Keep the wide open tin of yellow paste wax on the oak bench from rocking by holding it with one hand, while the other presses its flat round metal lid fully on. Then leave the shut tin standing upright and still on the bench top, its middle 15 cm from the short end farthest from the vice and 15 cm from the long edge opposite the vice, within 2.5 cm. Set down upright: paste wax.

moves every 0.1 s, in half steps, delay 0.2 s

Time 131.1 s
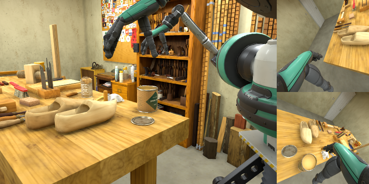C514 R520514506500600500400500499096t515488623i521606624m504606625r487607622l472604602e605524506 L497508386500600500600500500096t515512623i521394624m504394625r487393622l472396602e535479303

hold
R490520483504502501500t500506501i500494501m500494500r500494500l500496502
R473550457508506500500t500511501i500489501m500488500r500488500l500491504e503516497
R463568439511508499500t500511501i500488501m500488500r500488500e501518498
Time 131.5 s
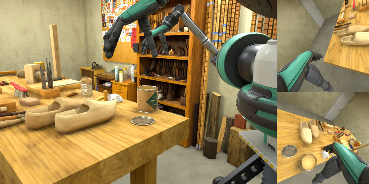C514 R520514506500600501400500499096t515488623i521605624m504606625r487607622l472604602e605524506 L497508386500600500600500500096t515512623i521394624m504394625r487393622l472396602e535479303

R459572434513506500500t500512500i500488500m500488500r500488500e496516499
R461576434513506500500t500503500i500499500m500499500r500494500l501495502e492508500
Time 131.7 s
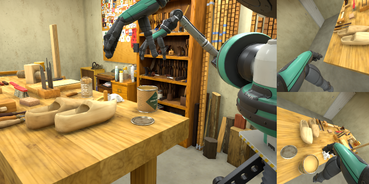C514 R517521500500600504400500502086t515496624i521597626m504598625r487598622l472598605e606525506 L497508386500600500600500500096t515512623i521394624m504394625r487393622l472396602e535479303

R462572437510506501500t500508500i500497500m500498500r500495500l501494503e489500501
R468582445510506501500t500504500i500497500m500496500r500497500e489502501
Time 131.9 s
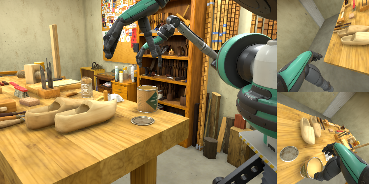C514 R512529493501600509400500504074t515502624i521590626m504591625r488591622l472596606e605527506 L497508386500600500600500500096t515512623i521394624m504394625r487393622l472396602e535480303

R474588455508506502500i500498500m500498500
R480594467506504502500t500508500i500496500m500497500
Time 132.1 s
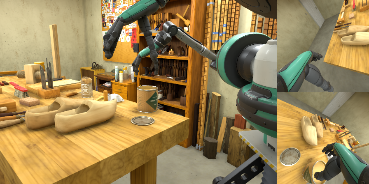C514 R509536488501599512400500506074t515503624i521592626m504593625r488590622l472593608e604527506 L497508386500600500600500500096t515512623i521394624m504394625r487393622l472396602e535479303

R487598480504502501500t500501500i500501500m500499500e507518496
R495602490t500505500i500497500m500498500e512530493
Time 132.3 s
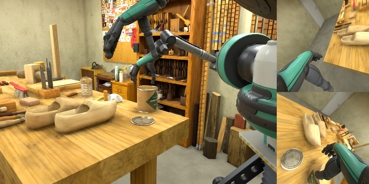C514 R505548482501599516400499509067t515507624i521588626m504589625r488588622l473590609e603527506 L497508386500600500600500500096t515512623i521394624m504394625r487393622l472396602e535480303

R499602498t500496500i500499500m500498500
R502596501i500499500
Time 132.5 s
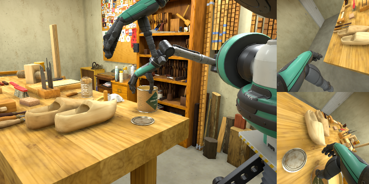C514 R504559480501598517400499510063t515510624i521588626m504589625r488588622l473590609e603529506 L497508386500600500600500500096t515512623i521394624m504394625r487393622l472396602e535479303

R502582501e512520493
R502554501e508518494
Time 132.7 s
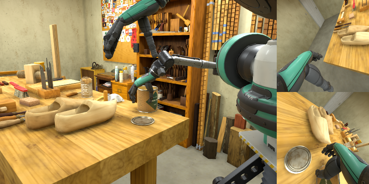C514 R504570480501598517400499510062t515509624i521586626m504587625r488587622l473590609e605531505 L497508386500600500600500500096t515512623i521394624m504394625r487393622l472396602e535479303

R502520501e504512495
Re502502499
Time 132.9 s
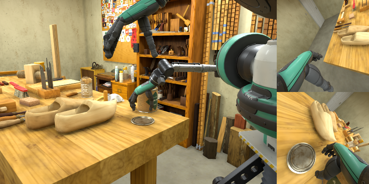C514 R504578480501599517400499510065t515507624i521586626m504587625r488587622l473590609e606533504 L497508386500600500600500500096t515512623i521394624m504394625r487393622l472396602e535479303

R500500500
hold
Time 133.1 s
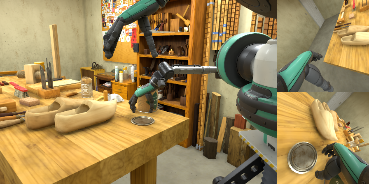C514 R504579480501599517400499510065t515507624i521586626m504587625r488587622l473590609e607534504 L497508386500600500600500500096t515512623i521394624m504394625r487393622l472396602e535479303

hold
hold
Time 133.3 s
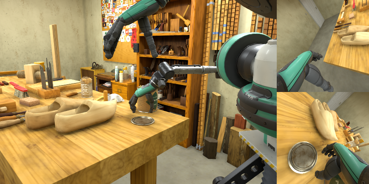C514 R504580480500599517400499510065t515507624i521587626m504587625r488587622l473590609e607534504 L497508386500600500600500500096t515512623i521394624m504394625r487393622l472396602e535479303

Rt500496500i500504500m500503500r500503500l500503499
R502502501
R502508501t500497500m500503500r500503500
R500510500
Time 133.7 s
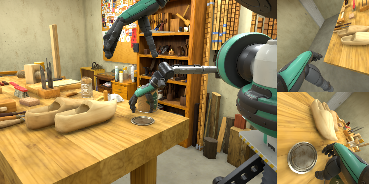C514 R504579480500599517400499510068t515505625i521589626m504588625r488589622l473591609e607534504 L497508386500600500600500500096t515512623i521394624m504394625r487393622l472396602e535479303

R500510500
R502508501
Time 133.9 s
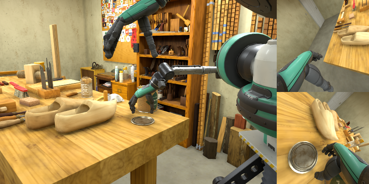C514 R504581480500599517400499510072t515503624i521590626m504590625r488590622l473592608e607534504 L497508386500600500600500500096t515512623i521394624m504394625r487393622l472396602e535479303

R502508501
R502510501
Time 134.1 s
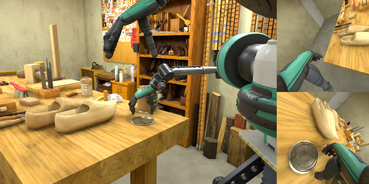C514 R504582480501599517400499510072t515503624i521590626m504590625r488591622l473592608e607534504 L497508386500600500600500500096t515512623i521394624m504394625r487393622l472396602e535479303

R500510500
R501510498
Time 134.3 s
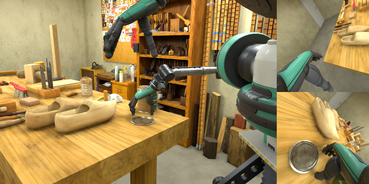C514 R504583480500598517400499510072t515503624i521590626m504590625r488591622l473592608e607535504 L497508386500600500600500500096t515512623i521394624m504394625r487393622l472396602e535479303

R501508498
R500500500
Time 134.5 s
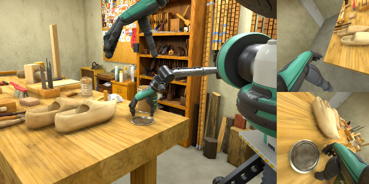C514 R504584480501599517400499510072t515503624i521590626m504590625r488591622l473592608e607535504 L497508386500600500600500500096t515512623i521394624m504394625r487393622l472396602e535479303

hold
hold
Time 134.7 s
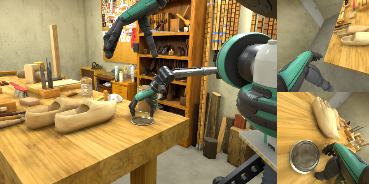C514 R504584480500599517400498510072t515503624i520590626m504590625r488591622l473592608e607535504 L497508386500600500600500500096t515512623i521394624m504394625r487393622l472396602e535479303

hold
hold
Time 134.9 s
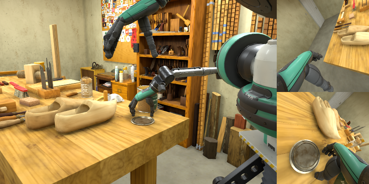C514 R504584480500599517400499510072t515503624i521590626m504590625r488591622l473592608e607535504 L497508386500600500600500500096t515512623i521394624m504394625r487393622l472396602e535479303

hold
R498500472
R496498443
R493498431i501500499
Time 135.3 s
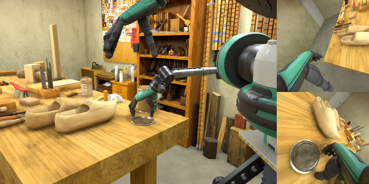C514 R504584480500599517400499510072t515503624i521590626m504590625r488591622l473592608e607535504 L497508386500600500600500500096t515512623i521394624m504394625r487393622l472396602e535479303

R491500431
R493500431
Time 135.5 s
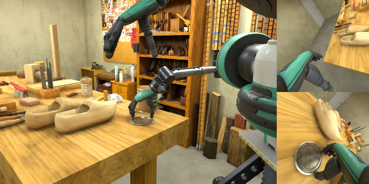C514 R504584474500599517400499510072t515503624i521591626m504590625r488591622l473592608e603533505 L497508386500600500600500500096t515512623i521394624m504394625r487393622l472396602e535479303

R493498431i500500501
R495498432500500500500
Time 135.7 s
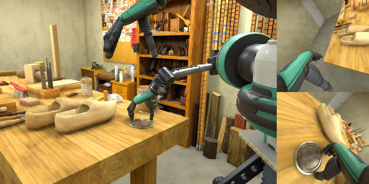C514 R503584467501598517400499510072t515503624i521590625m504590625r488591622l473592608e597528506 L497508386500600500600500500096t515512623i521394624m504394625r487393622l472396602e535479303

R492498433e412432487
R492498433e413438477
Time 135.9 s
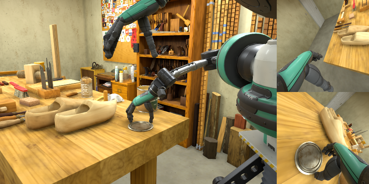C514 R502584459501598517400499510072t515503624i522591625m504590625r488591622l473592608e588521507 L497508386500600500600500500096t515512623i521394624m504394625r487393622l472396602e535479303

R493498431e415446469
R492498433e416448459
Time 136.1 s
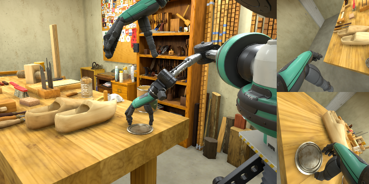C514 R502584452501598518400499510072t515503624i521591626m504590625r488591622l473593608e579513505 L497508386500600500600500500096t515512623i521394624m504394625r487393622l472396602e535479303

R495500438e422448452
R496498451e443460460
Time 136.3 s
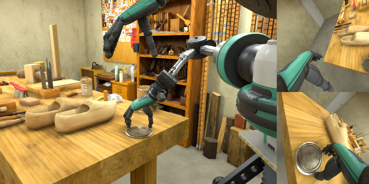C514 R501584444501598518400499510072t515503624i521591626m504590625r488591622l473593608e569507502 L497508386500600500600500500096t515512623i521394624m504394625r487393622l472396602e535479303

R497500466i500500499
R499500483
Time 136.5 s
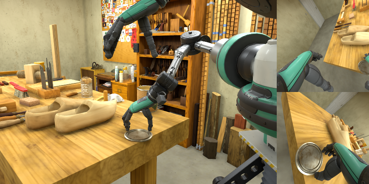C514 R500584439501598518400499510072t515503624i521591626m504590625r488591622l473593608e560501497 L497508386500600500600500500096t515512623i521394624m504394625r487393622l472396602e535479303

hold
hold
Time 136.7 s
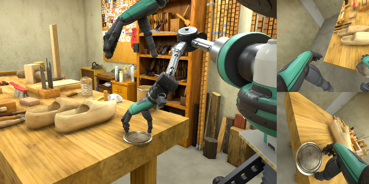C514 R500584434501598518400499510072t515503624i521591626m504590625r488591622l473593608e556498494 L497508386500600500600500500096t515512623i521394624m504394625r487393622l472396602e535479303

hold
hold
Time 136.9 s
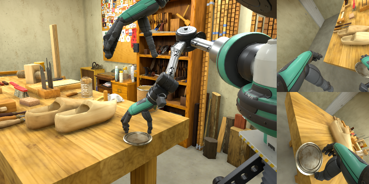C514 R500584433501598517400499510072t515503624i521590625m504590625r488591622l473593608e555498493 L497508386500600500600500500096t515512623i521394624m504394625r487393622l472396602e535479303

Rt500495500i500506499m500503499r500501500
Rt499482497i500520494m500514497r500508498l499503499
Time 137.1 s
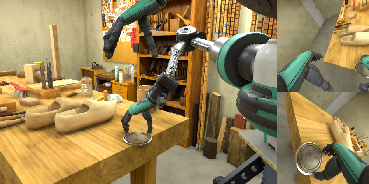C514 R500584433501598517400499510072t515503624i521590625m504590625r488591622l473593608e555498493 L497508386500600500600500500096t515512623i521394624m504394625r487393622l472396602e535479303

Rt499471491i499528490m500526492r500521494l499510495
Rt500469486i500532484m500534486r500532487l497524485
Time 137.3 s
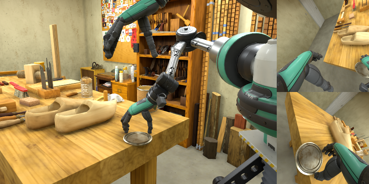C514 R500584433501598517400499510074t515502624i521592625m504591625r488591622l473593608e555498493 L497508386500600500600500500096t515512623i521394624m504394625r487393622l472396602e535479303

Rt499478486m500524488r500531485l498526481
Rt499488490m500514492l498523480
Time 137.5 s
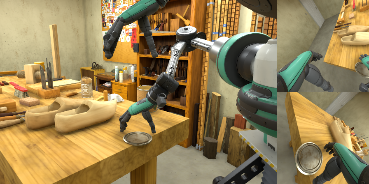C514 R500584433501598517400499510096t514481620i521613618m504609621r487605618l472598606e555498493 L497508386500600500600500500096t515512623i521394624m504394625r487393622l472396602e535479303

Rt501494493m500506495r500509494
Ri500501499
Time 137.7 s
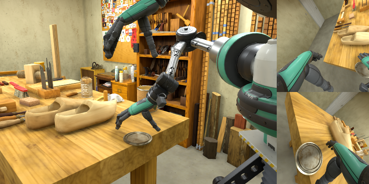C514 R500584433501598517400499510096t514469613i521626610m504624613r487622611l470613596e555498493 L497508386500600500600500500096t515512623i521394624m504394625r487393622l472396602e535479303

R499494502499502502500l499503497 L502504501501502502500t500498501i500502501m500503500r500503500l500502501
R501468517494506507500 L502522507507506512500t500492501i500508501m500508500r500508500l500506503
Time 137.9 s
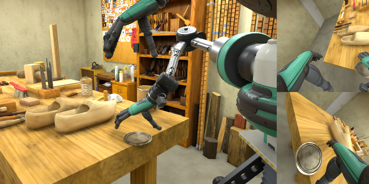C514 R500584433501598517400499510096t514464607i521629608m504629609r487630605l470623586e555498493 L497508386500600500600500500096t515512623i521394624m504394625r487393622l472396602e535479303

R501440534486510511500 L503542511512512522500t500489501i500511501m500512500r500512500l500508504
R494426550483514514500 L506552514516516525500t500488500i500513500m500512500r500512500
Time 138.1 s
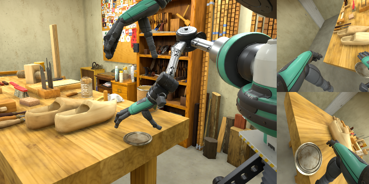C514 R500583434500599517401498511096t515463606i521630607m504630608r487631605l470624584e556498493 L497509386498600501600502499096t515511623i521396625m504395625r488395622l472397603e535479303

R486426563480516517500 L508554515516516525500t500488500i500511500m500512500r500512500l500504502
R479430571478516517500 L506554514517516528500t500488500i500512500m500512500r500512500l501507503
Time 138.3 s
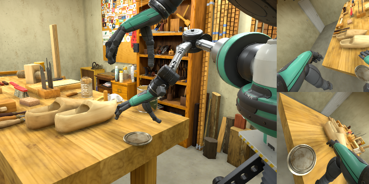C514 R499575438496599511401494515096t515463606i521630607m504630608r487631605l469625583e564500498 L497514388489599507599511494084t515503624i521404626m504403625r488403622l472402606e534482299

R476430576478518517500 L504556514517516528500t500486500i500512500m500512500r500512500l501512503
R474430576480518519500 L504556514516516525500t500487500i500512500m500512500r500512500l500516502e499532475
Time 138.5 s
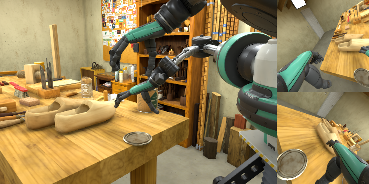C514 R498569443491599505403490521096t515463606i521630607m504630608r487631605l469625583e576507504 L497519389482598512598519490073t515498624i521410625m504409625r488408622l472404606e534486295

R474432576480518519500 L505556512516516525500t500489500i500510500m500511500r500511500l500513500
R476432576480518517500 L505556512517516528500t500493499i500504499m500502499r500506500l500508500
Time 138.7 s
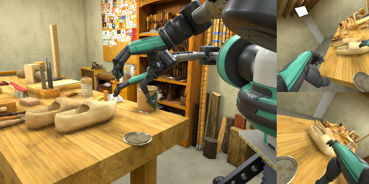C514 R494559453483598496406485530096t515463606i521630607m504630608r487631605l469625583e587517507 L497526392471593521593533485054t515488624i521419625m504418625r488418622l473413609e534490292

R476430576480518517500 L507556512517516528500t500502500i500502500m500501500r500501500l500500499
R478434577480518519500e521530494 L507556510516516525500t500499500i500502500m500502500r500501500l500503500
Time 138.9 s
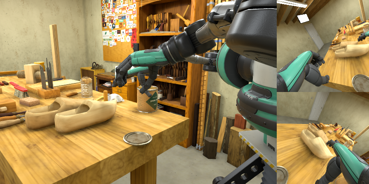C514 R491552461475596490409481537096t515463606i521630607m504630608r487631605l469625583e593526506 L498532394463589528588543481041t515481624i521426625m504425625r488425622l473422609e533494289

R482440576477520520500 L508556509517516526500t500490499i500506500m500504500l500502500e496558484
R494456571477520520500 L508556509517516528500t500499500i500501500m500501500r500502500e498562487
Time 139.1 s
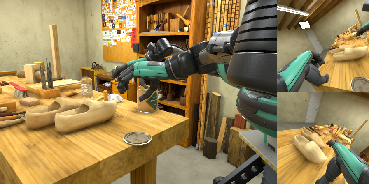C514 R489546467470594485412479543096t515463606i521630607m504630608r487631605l469625583e596531506 L498537395458584534584550479040t515480624i521426625m504424625r488426622l473423609e533500287

R504468564477520520500 L512556508517516528500t500494499i500504499m500502499e500568487
R516486559477520520500 L515556506517516528500t500504501i500498500m500501500e503572490
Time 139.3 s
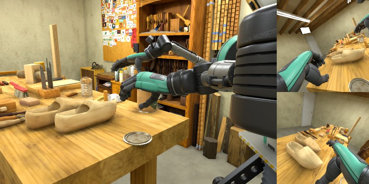C514 R486537477460589479419476553096t515463606i521630607m504630608r487631605l469625583e598534505 L499544396451575544576562478033t515476624i521429625m504427625r488426622l473425609e532506286

R528502554477520520500 L513558504517516528500e507572492
R539514547477520520500 L514558502515516527500e510566488
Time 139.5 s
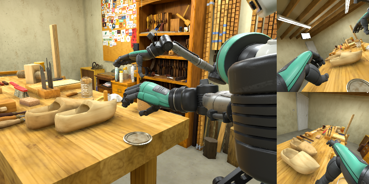C514 R487534484451583474425475561096t515463606i521630607m504630608r487631605l469625583e601539503 L500550398447567552567570478032t515476624i521430625m504427625r488427622l473425609e532513284

R548528543475520520500 L519558499515516527500e512562495
R556540537475520520500 L521558498517516528500e511558499
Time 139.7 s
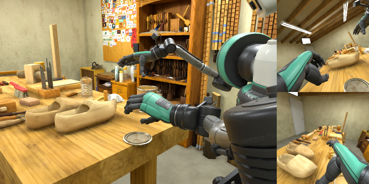C514 R490535490443577471432475569096t515463606i521630607m504630608r487631605l469625583e606547500 L501556398444558559559578478035t515478624i521428625m504428625r488427622l473425609e532521283

R561548534478520519500 L523556498517518528500e508552507
R565556534478520519500 L524556497517518528500e505550512
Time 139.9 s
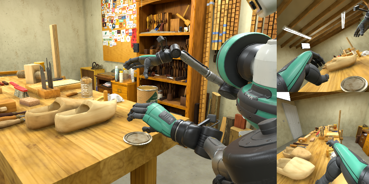C514 R495538494435569469439477576096t515463606i521630607m504630608r487631605l469625583e612556493 L504562398442549565549585480036t515479625i521428625m504428625r488427622l473425609e534528283

R566558532477518520500 L526556495517516528500e509556511
R566558530475518520500 L524558497515516527500e514562515
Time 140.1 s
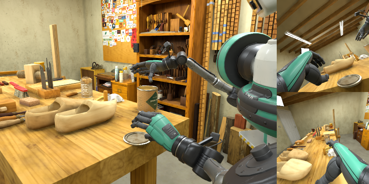C514 R500542497429563469445479581096t515463606i521630607m504630608r487631605l469625583e620564484 L506566398442541570541589482036t515479625i521428625m504428625r488427622l473425609e535534283

R568558530475520520500 L521556500515516527500
R568558530475520520500 L517554507515518527500
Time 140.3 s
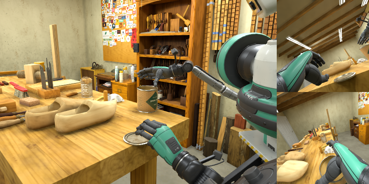C514 R509549502421553469454483587096t515463606i521630607m504630608r487631605l469625583e627570473 L509574398443528577528595486036t515479625i521428625m504428625r488427622l473425609e536540285

R566558530475518520500 L510550517516518525500
R564560531478518519500e547484430 L492540533514514523500
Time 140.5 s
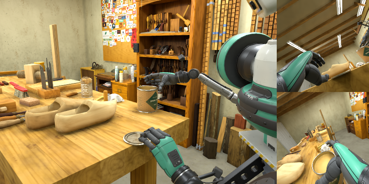C514 R516555505415543471462488592096t515463606i521630607m504630608r487631605l469625583e633573461 L511580398445517582517598491036t515479625i521428625m504428625r488427622l473425609e537546287

R560556530478518517500e551470452 L481528542511512520500
R540534520486512511500e533478474 L485514529507506510500
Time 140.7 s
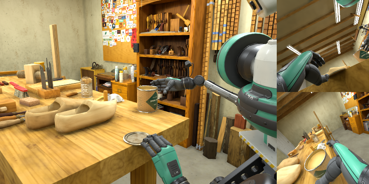C514 R523561509410534473469494595096t515463606i521630607m504630608r487631605l469625583e637574451 L512585401450507586507600496036t515479625i521428625m504428625r488427622l473425609e536551293

R515510506e511492491 L495504511501502502500
Re502498499
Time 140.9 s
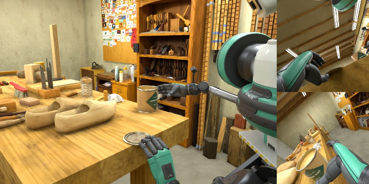C514 R528566511407528476475498597096t515463606i521630607m504630608r487631605l469625583e643571445 L510586405453501588501600499036t515479625i521428625m504428625r488427622l473425609e535554301

R499498498500500500500
L499500498
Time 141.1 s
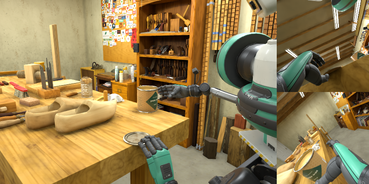C514 R530567512406526477477500597096t515463606i521630607m504630608r487631605l469625583e644570444 L510587406454500589500600500036t515479625i521428625m504428625r488427622l473425609e535555303

hold
R498500499
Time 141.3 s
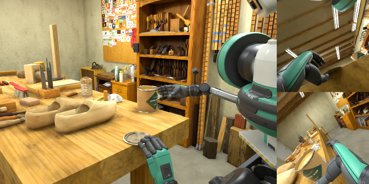C514 R530567512406526478477500597096t515463606i521630607m504630608r487631605l469625583e644570444 L510587406454500589500600500036t515479625i521428625m504428625r488427622l473425609e535555303

L498500499
R498498499
hold
